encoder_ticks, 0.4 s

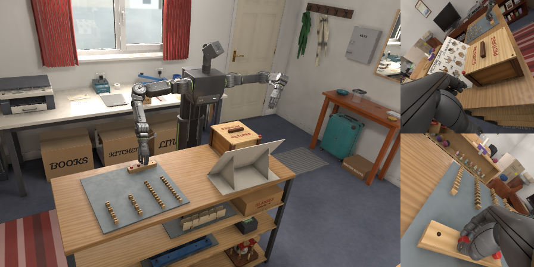R joints 92 95 -118 86 83 -27 13, 423 -602 50, 1 0 -100, 96 -27 1, 10, tips 13 29 104, 17 50 106, 3 52 106, -10 44 102, -23 46 92. L joints 107 84 -89 107 118 -76 -34, 434 337 298, 0 0 -100, -52 85 0, 81, tips 13 10 103, 18 -89 104, 3 -90 105, -11 -90 102, -24 -88 86. Torso joints 774. Base. Camera 1796 -1124 1079, -73 48 -48, 50 86 9
3094,3128,703,3029,2992,1744,2196,10,13,29,104,17,50,106,3,52,106,-10,44,102,-23,46,92,3269,3008,1036,3266,3390,1184,1656,81,13,10,103,18,-89,104,3,-90,105,-11,-90,102,-24,-88,86,774,0,0,2048

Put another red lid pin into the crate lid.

3101,3136,715,3035,2992,1725,2190,0,15,43,99,17,40,103,4,47,104,-10,44,102,-23,46,92,3269,3008,1036,3266,3390,1184,1656,81,13,10,103,18,-89,104,3,-90,105,-11,-90,102,-24,-88,86,774,0,0,2048
